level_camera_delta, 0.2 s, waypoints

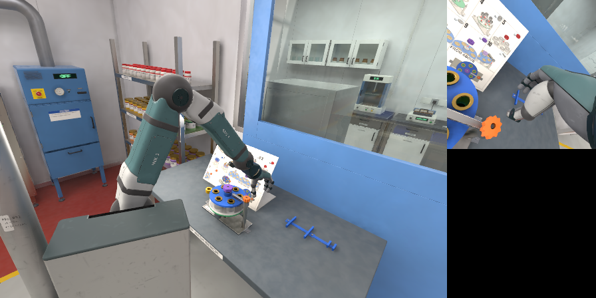R 188 537 781, 8 99 6, 81 -10 57, 53, tips 15 12 125, 21 80 126, 4 79 125. Base. Camera 729, 2 40 92, 100 -5 0

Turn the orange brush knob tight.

R492497497497497500495t500503500i500498500m500498500 B500500500
